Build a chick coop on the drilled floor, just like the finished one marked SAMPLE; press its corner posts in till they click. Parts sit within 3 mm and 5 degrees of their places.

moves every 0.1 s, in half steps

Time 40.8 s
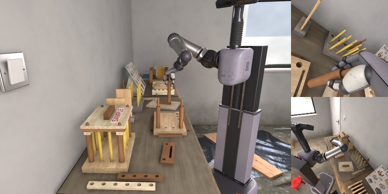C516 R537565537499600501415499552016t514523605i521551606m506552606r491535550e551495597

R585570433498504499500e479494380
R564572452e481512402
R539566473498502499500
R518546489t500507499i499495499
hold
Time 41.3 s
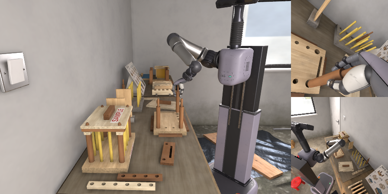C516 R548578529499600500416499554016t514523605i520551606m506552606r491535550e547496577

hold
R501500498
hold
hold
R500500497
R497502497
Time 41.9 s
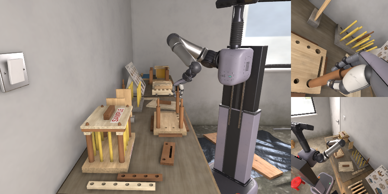C516 R547579529500600500416500554016t513523605i520551606m506552606r491535550e547497576

R497506497
R500512497
R501516498
R501516498
R501510498
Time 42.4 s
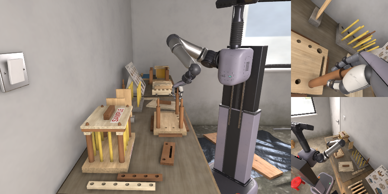C516 R547582528500600500416500554016t513523605i520551606m506552606r491535550e546498575

hold
hold
hold
R502510501503500500500t501505498i499496498m500498499
R503520503504500498500t500502500i500499500m500499500
R502524501t500499500i500501500m500501500
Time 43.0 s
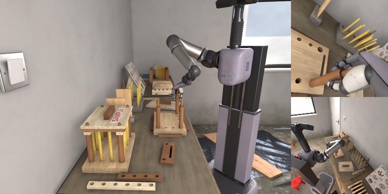C516 R547585529500600501416499554017t513522605i521551606m506552606r491535550e546499574

R500520500t500498500i500502500m500502500
R501518498t500499500
R503518500
R503520500
R502522501
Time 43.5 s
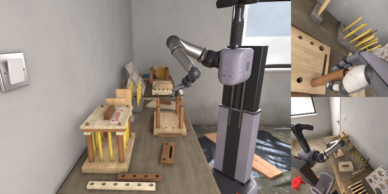C516 R547587529500600501416499554021t513520605i520553606m506554606r491535550e545501572

hold
hold
R501518498t501502500
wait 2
R503500500
R503484500t500503499
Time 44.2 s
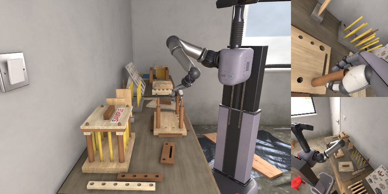C516 R547587529501600501416500554022t513519605i520553606m506554606r491535550e545501573

R501472498
R503466500
R503474500t500502499
R503486500
hold
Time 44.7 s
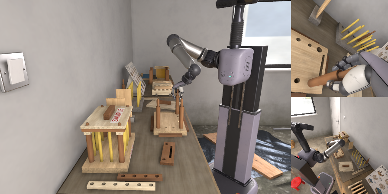C516 R547582529501600502416500554020t514521604i520553606m506554606r491535550e546498575

hold
Rt500501500
hold
R501484498t500493501i500511500m500509500r500499502
R501458498t499492500i500510500m500508500r500499504
R501430498r500499504
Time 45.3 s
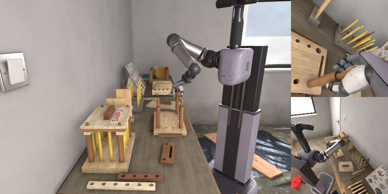C516 R547580529500600502416499554031t513517605i520560606m506560606r491534552e547497576

R503414500t500499500r500500503
R502402501t500502500r500500502e519470545
R494394500
R471402507
R439428514
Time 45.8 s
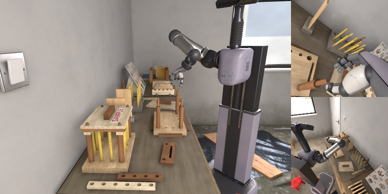C516 R545559529500600501416500554034t513516605i520562606m506562606r491534555e551490585

R410458529
R392478544500500500500
R389488563
R395492581
R404492594
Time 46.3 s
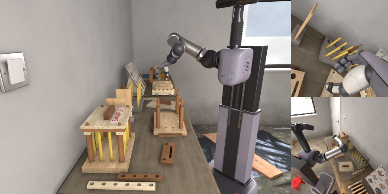C516 R523553540501600501416501554033t513516605i520563606m506562606r491534555e552496601

R409492601
R412494604
R412494604
R413494602
R413492602500500503500e514574551
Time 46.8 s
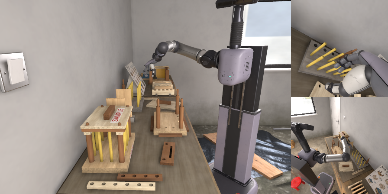C516 R503552562501600501416501554033t513516605i520563606m506562606r491534555e555509618

R413492602e512568539
R414492605e509560529
R414492605e507544519
R412492604e504530511
R411492605e499512502
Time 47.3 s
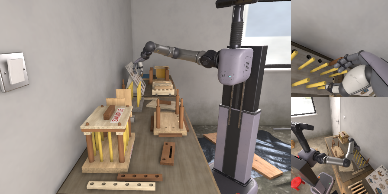C516 R484550584501600500416501554033t513516605i520563606m506562606r491534555e557521624

R411492605e497494495
R412490604e493478486
R411488602500500503500e485470474
R413498599e477466462
R417516595e469468450
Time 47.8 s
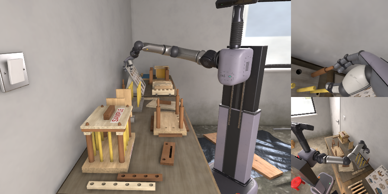C516 R465549607502600500416501554033t513516605i520563606m506562606r491534555e555517620

R430546580m499500500
R449578557
R468602531499500504500
R486610514
R495604503
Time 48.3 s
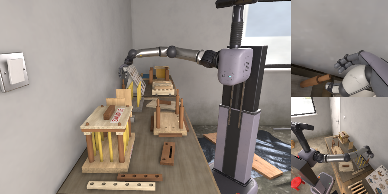C516 R454566619501600500416501554033t513516605i520563606m505562606r491534555e549518612

R501594498
R503582497
R503570497
R503550497
hold
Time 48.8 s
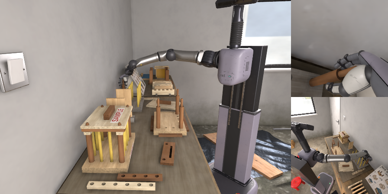C516 R453584619500600500416500554033t513516605i520563606m505562606r491534555e548523611

R503508500
R503500500
hold
hold
Rt500505500i500494500m500495500
Ri500493500m500494500
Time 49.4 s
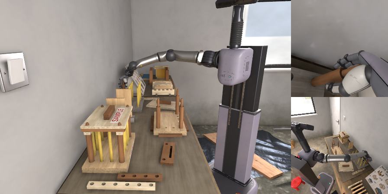C516 R453585619500600500416500554032t513517605i520562606m505561606r491534555e547524610

Rt500505500i500493500m500494500
Rt500505500i499493500m500494500
Rt500505500i499493500m500494500
Ri500493500m500494500
Rt500500499i500498499m500494499
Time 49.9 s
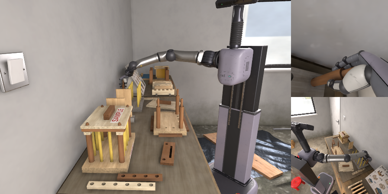C516 R453585619500600500416500554017t513523605i520552606m505552606r491534555e547524610

Rt500505499i500496499m500498499
R504494498t500509498i499496498m500498498r500500498
R504476498
R504450498t501509498r500500498
R503420497t501507498m500497499r500500498
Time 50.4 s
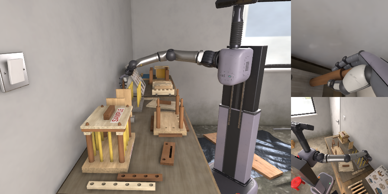C516 R454582619500600500416500554016t512523605i520551606m505552605r491534553e548523611

R503398497
R503382497r500500498
R505372497
R514372483
R528378464r500501499
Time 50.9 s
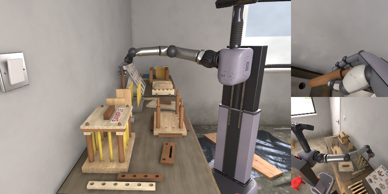C516 R454561619500600499416500554016t512523604i520551606m505552605r491534551e550516613

R547400438
R563424417
R573450402
R576464394
R579474391
